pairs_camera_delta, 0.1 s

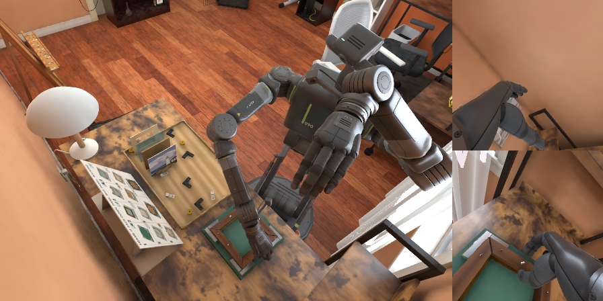R 132 386 1078, -9 58 81, 64 66 -40, 36, tips 15 21 124, 24 72 125, 7 72 125, -10 40 66, -22 39 59. L 148 49 520, -40 85 34, 40 -18 90, 96, tips 15 12 123, 21 -106 124, 4 -106 125, -13 -107 122, -28 -104 102. Base. Camera 1145, 8 -59 -81

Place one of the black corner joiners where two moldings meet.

R: position x=+0 y=+0 z=+0 grip=+3 thumb thumb_x=+1 thumb_y=-4 thumb_z=+1 index index_x=+0 index_y=+6 index_z=+2 middle middle_x=-1 middle_y=-4 middle_z=-3 ring ring_x=+0 ring_y=+0 ring_z=-1 little little_x=+0 little_y=+0 little_z=+0 | L: position x=+0 y=+0 z=+0 | base forward=+0 left=+0 turn_left=+0.0
